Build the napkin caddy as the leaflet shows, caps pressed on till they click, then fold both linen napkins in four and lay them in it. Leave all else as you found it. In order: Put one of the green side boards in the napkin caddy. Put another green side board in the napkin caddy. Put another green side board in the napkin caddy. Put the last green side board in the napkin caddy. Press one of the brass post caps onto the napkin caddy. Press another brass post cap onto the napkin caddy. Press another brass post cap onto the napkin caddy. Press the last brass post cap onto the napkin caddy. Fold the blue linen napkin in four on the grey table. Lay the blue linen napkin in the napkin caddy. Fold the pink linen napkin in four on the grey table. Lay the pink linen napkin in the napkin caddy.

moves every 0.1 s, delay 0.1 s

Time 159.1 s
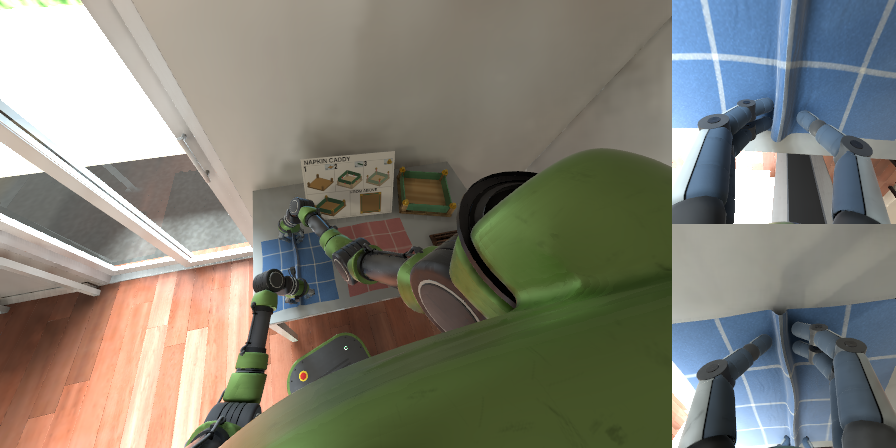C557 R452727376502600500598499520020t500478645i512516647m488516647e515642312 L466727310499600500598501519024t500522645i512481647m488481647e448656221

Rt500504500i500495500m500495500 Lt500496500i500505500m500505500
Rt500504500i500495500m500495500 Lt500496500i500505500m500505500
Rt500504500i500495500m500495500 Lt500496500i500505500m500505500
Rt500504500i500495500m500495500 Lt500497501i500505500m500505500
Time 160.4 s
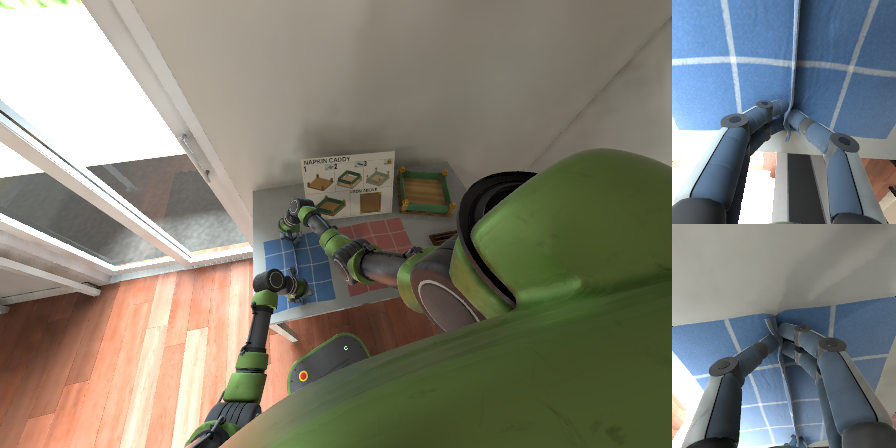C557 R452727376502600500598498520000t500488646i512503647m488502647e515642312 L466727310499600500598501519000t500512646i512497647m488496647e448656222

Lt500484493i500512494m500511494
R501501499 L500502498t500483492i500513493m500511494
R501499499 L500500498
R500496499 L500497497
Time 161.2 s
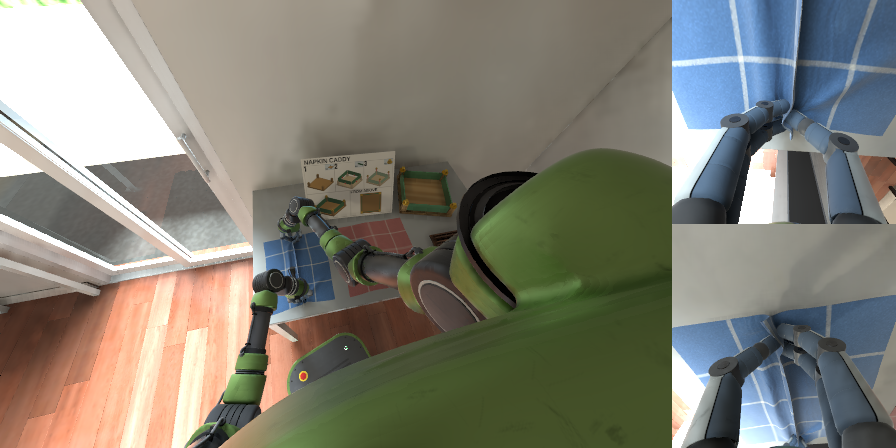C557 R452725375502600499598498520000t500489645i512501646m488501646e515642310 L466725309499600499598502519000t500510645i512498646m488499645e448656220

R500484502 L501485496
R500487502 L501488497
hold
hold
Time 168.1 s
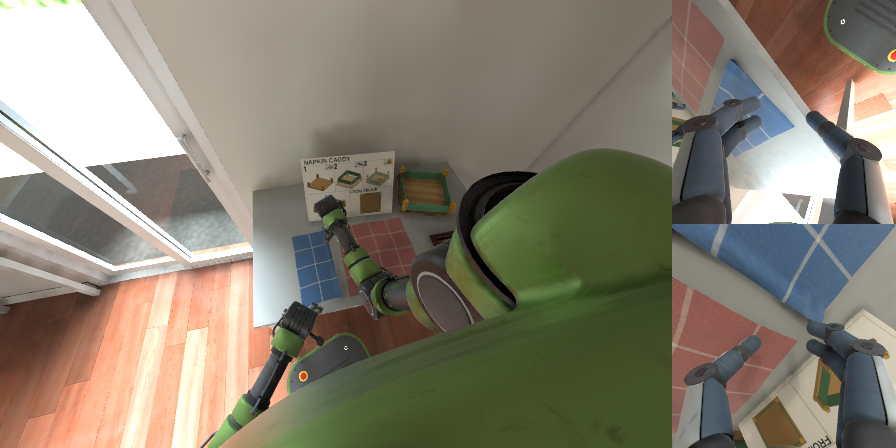C557 R500715375486596525416475548050t500466645i512533647m488532647e532653292 L478714288521588543440546435049t500534646i512467647m488467647e439654199

R512496489485463485500 L465482499496537523500
R511496487489460489500 L469481513490536523500
R511496485494456493500 L475483527483536523500
R510496483498452497500 L483487542480538519500
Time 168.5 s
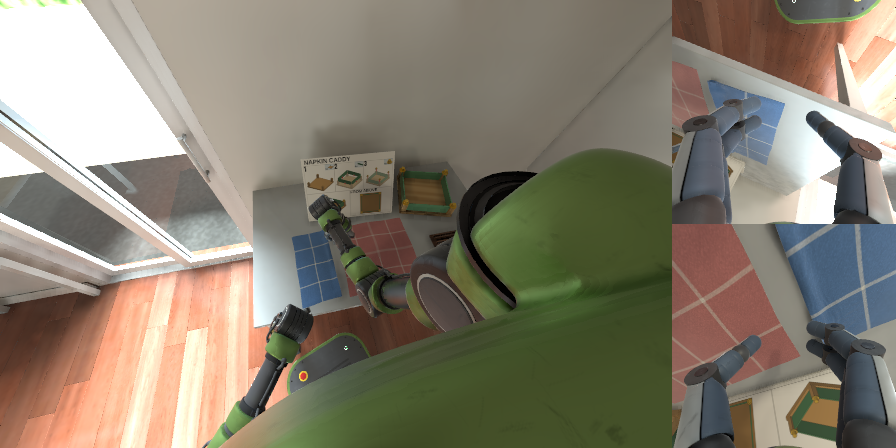C557 R504714371496600506400496507050t500466645i512533647m488532647e531652293 L467709287514594531408524469049t500534646i512467647m488467647e439654197

R508495483500449499500 L490490552480540515500
R505495482501448500500 L496493557487545510500
R501494481501447500500 L500496559494550506500
R495492478501446500500 L502499559499554502500
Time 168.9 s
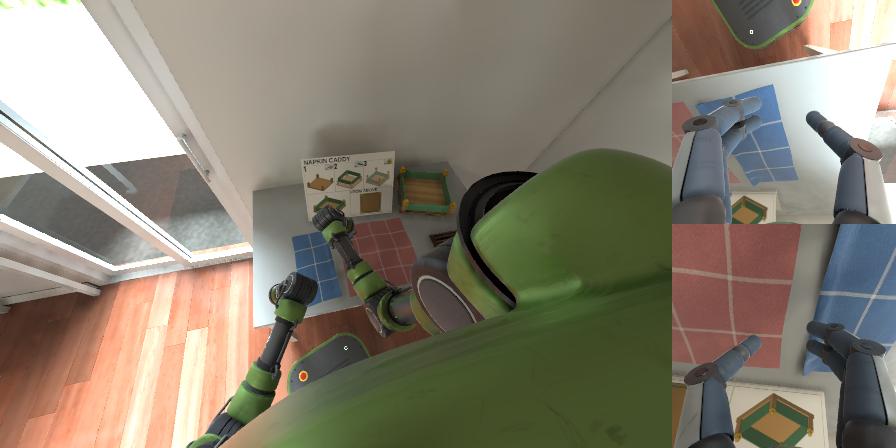C557 R507713365496600502413498451050t500466645i512533647m488532647e537655280 L462705303504600506401504513049t500534646i512467647m488467647e448656216

R489490476501446501500 L504501560501555500500
R481490475501446501500 L505503560502556500500
R475491474501447501500 L506506560502555499500
R473496476500451500500 L506511556502550499500
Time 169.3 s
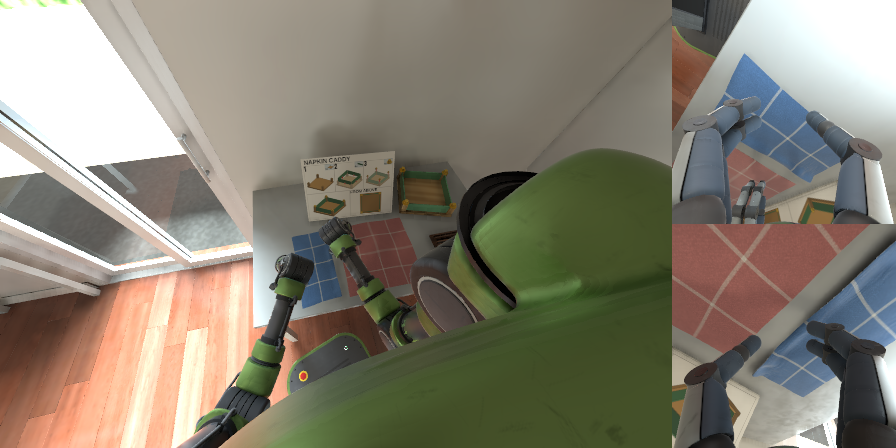C557 R504710358495600500459498409050t500466645i512533647m488532647e545656268 L463706324504600500428503569049t500534646i512467647m488467647e451655228

R475502478500457501500 L505515549502543499500
R482512484500469501500 L504520535502531499500
R489518489500480501500 L503522521502520499500
R495518494500490501500 L502520509
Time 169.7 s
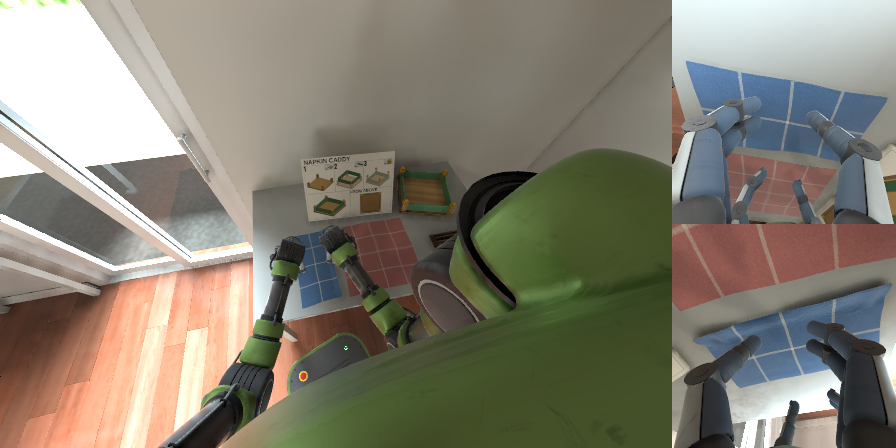C557 R495711350495600497510498401050t500466645i512533647m488532647e548656262 L464710341504600498473503596049t500534646i512467647m488467647e452653239

R498514496 L502515502501504499500
hold
hold
L500501499
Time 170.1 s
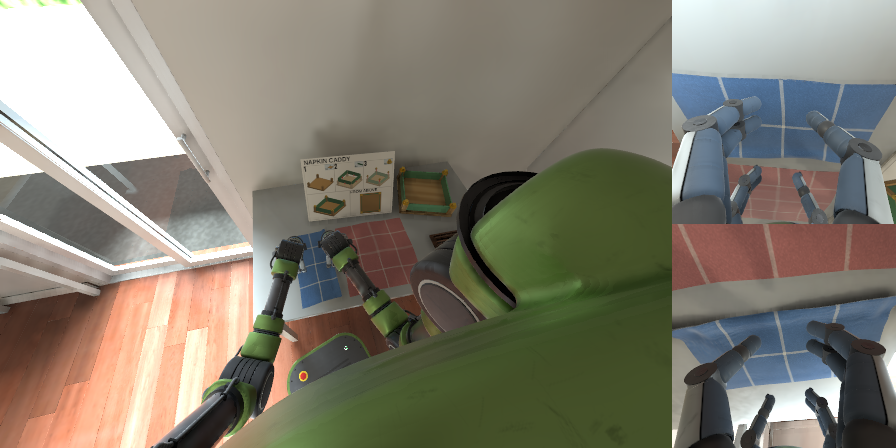C557 R494716349495600497519498402050t500466645i512533647m488532647e549656262 L464716343505600499481502598049t500534646i512467647m488467647e452652242

R500500499
L500500499
hold
hold
R499506499500498499500 L500506496500499500500
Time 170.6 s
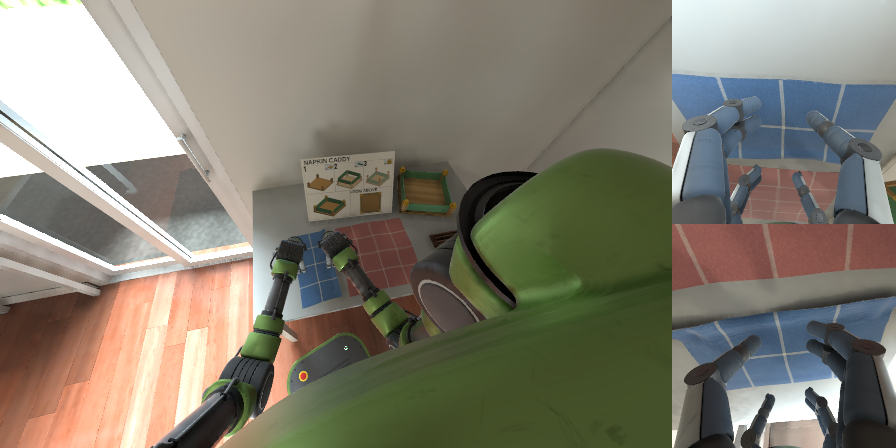C557 R494716349495600497519498402050t500466645i512533647m488532647e549656262 L465717343505600499481502598049t500534646i512467647m488467647e452652242

R498514498500497499500 L499514494500498500500
R497521497501497499500 L498521493500497500500
R497523497501497500500 L498523494500497500500
R498521498 L499521495
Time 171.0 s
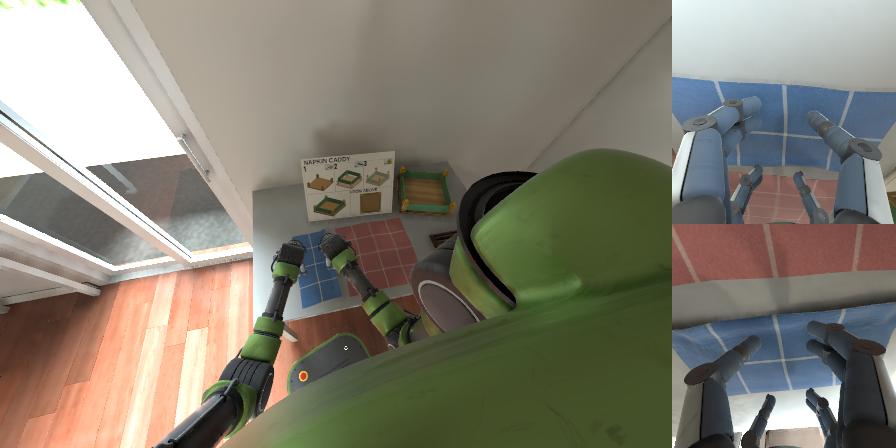C557 R493721349496600497522498402050t500466645i512533647m488532647e549656262 L464721342505600499479502598049t500534646i512467647m488467647e451652241

R499517498 L499517497
R500510499 L500510498
hold
R500502499
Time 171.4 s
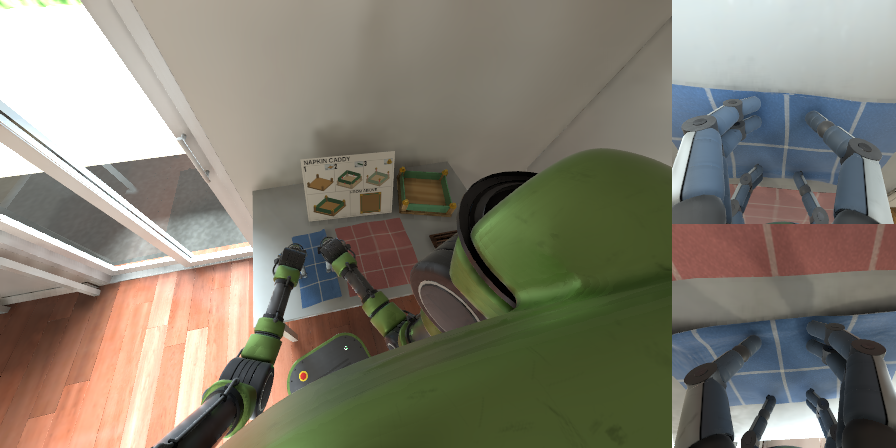C557 R493727349496600497523499403050t500466645i512533647m488532647e548656263 L464726342505600499478502597049t500533646i512466647m488467647e452652241

Lt500501500
Lt500501500
hold
Rt500504501i500495500m500494500 Lt500495500i500505500m500505500
hold
Rt500505500m500494499 Lm500505500
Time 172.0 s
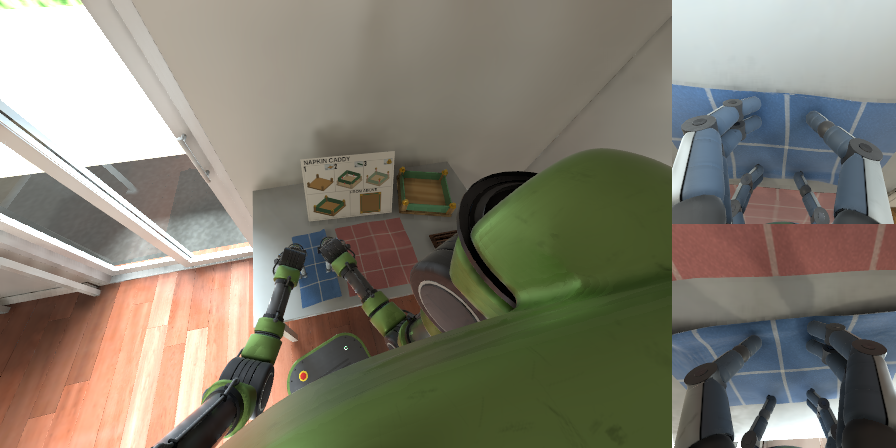C557 R493727349496600498523499403049t500467645i512533647m488531647e548656263 L464726342505600499478502597048t500533645i512467647m488468647e451652242

Rt500505500i500495500m500494500 Lt500495500i500505500m500506500
Rt500505500i500495500m500495500 Lt500495500i500505500m500506500
Rt500505500i500495500m500495500 Lt500495500i500505500m500506500
Rt500505500i500495500m500494500 Lt500495500i500505500m500506500
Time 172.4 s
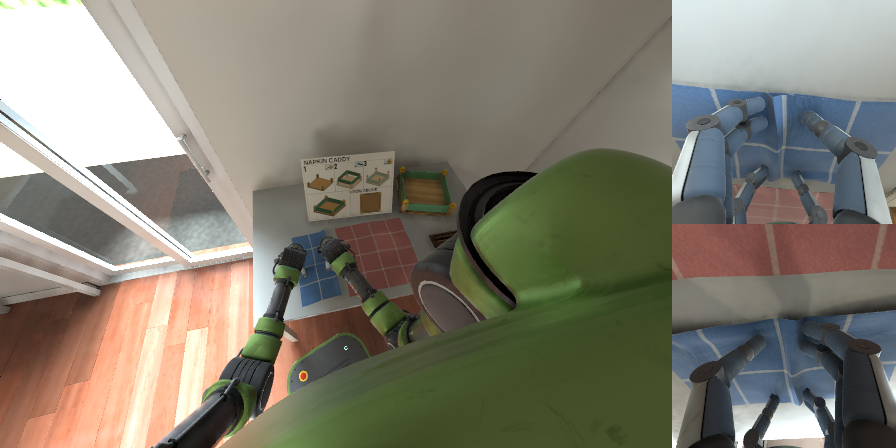C557 R493727349495600498523499403037t500472645i512528646m488524647e548656263 L464726342505600500478502597037t500527645i512472646m488475647e452652242

Rt500505500i500495500m500495500 Lt500495500i500505500m500506500
Rt500505500i500495500m500495500 Lt500496500i500505500m500506500
Rt500505500i500496500m500494500 Lt500496500i500504500m500506499
Rt500505500i500496500m500495500 Lt500496500i500504500m500506499
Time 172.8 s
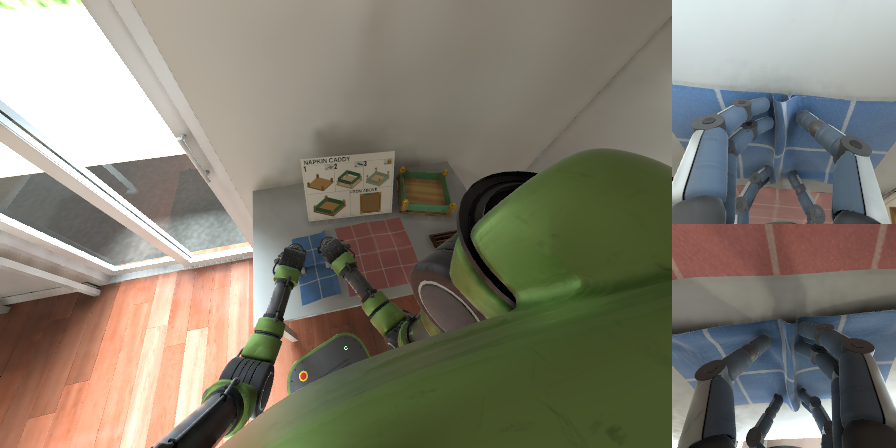C557 R493727349495600498523499403026t500477645i512522646m488518647e548656263 L464726342505600499478502597025t500522645i512477646m488482647e452652242

Rt500504500i500496500m500494500 Lt500496501i500504501m500505500
Rt500504500i500496500m500494499 Lt500496500i500504500m500504500
Rt500504500i500496500m500494499 Lt500496500i500504500m500504500
Rt500504501i500496501m500495500 Lt500495500i500505500m500505500
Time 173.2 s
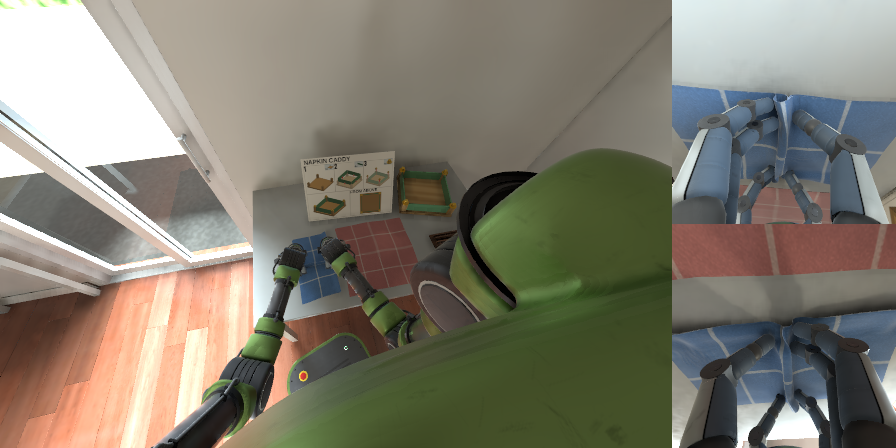C557 R493727349495600498523499403016t500482645i512517646m488512647e548656263 L464726342505600499478502597016t500517645i512481647m488488647e452652242

Rt500504500i500496500m500495500 Lm500505500
Rt500504500i500496500m500495500 Lt500495500i500504500m500505500
Rt500505500i500495500m500495500 Lt500495500i500505500m500505500
Rm500495500 Lt500495500m500505500
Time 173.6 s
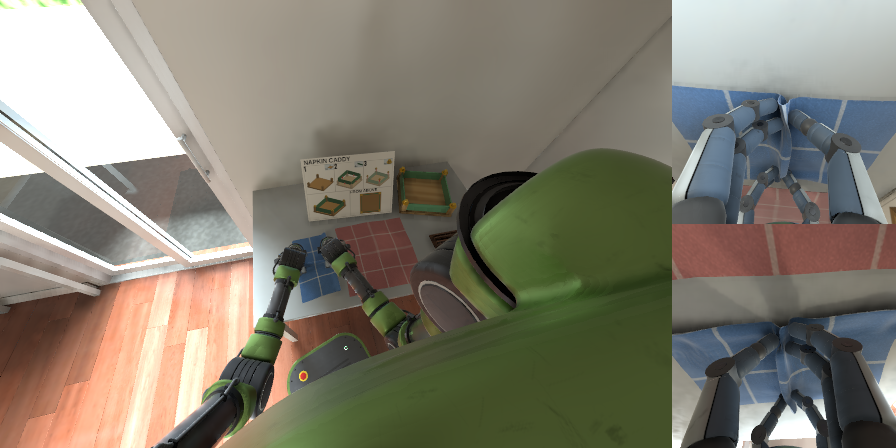C557 R493727349495600498523499403007t500486645i512513646m488507647e548656263 L464726342505600499478502597006t500513645i512485646m488494647e452652242

Rt500505500i500495500m500494499 Lt500495500i500504500m500506500
Rt500501500i500495500m500495499 Lt500499500i500505500m500505499
Ri500495500 Li500505500m500503498
Ri500494500 Lt500500499i500505500m500503498
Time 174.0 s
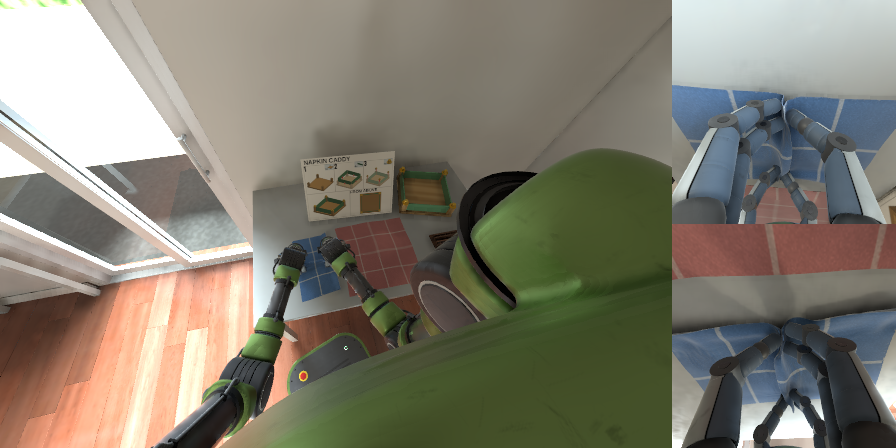C557 R493726349495600498523499403001t500488646i512509647m488504648e548656263 L464726342505600500478501597001t500510646i512489647m488495648e452652242

R501502498t500500499i500494499 Li500505500
Ri500496499 Li500505500m500502499
Rt500508497i500495497m500494497 Li500505500
Rt500514495i500491496m500489495 Li500501500
